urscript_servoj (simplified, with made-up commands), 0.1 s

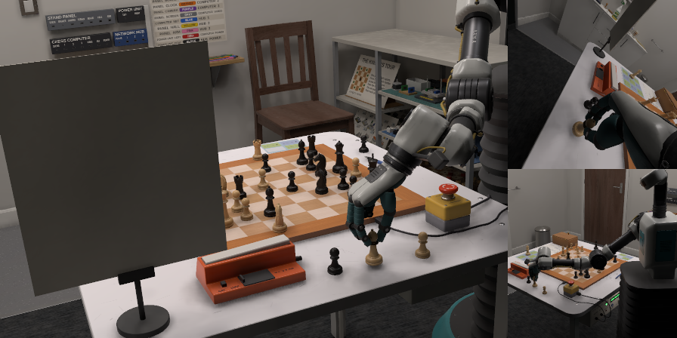R joints 50 -4 47 -34 -72 59, 667 -270 60, 0 0 -100, 61 -79 0, 10, tips 15 33 124, 24 60 125, 7 57 125, -10 40 64, -21 39 58. Torso joints 306. Base. Camera 1717 44 591, -83 -44 -33, -44 89 -7
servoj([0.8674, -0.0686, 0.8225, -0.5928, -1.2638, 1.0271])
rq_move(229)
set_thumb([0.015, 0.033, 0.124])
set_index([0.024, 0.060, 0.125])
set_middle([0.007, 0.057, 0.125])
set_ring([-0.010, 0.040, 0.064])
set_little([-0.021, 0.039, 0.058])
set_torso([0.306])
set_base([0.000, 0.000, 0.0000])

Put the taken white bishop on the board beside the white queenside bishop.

servoj([0.8742, -0.0699, 0.8441, -0.5889, -1.2875, 1.0123])
rq_move(255)
set_thumb([0.015, 0.038, 0.123])
set_index([0.023, 0.056, 0.124])
set_middle([0.007, 0.053, 0.123])
set_ring([-0.010, 0.040, 0.062])
set_little([-0.021, 0.039, 0.057])
set_base([0.000, 0.000, 0.0005])
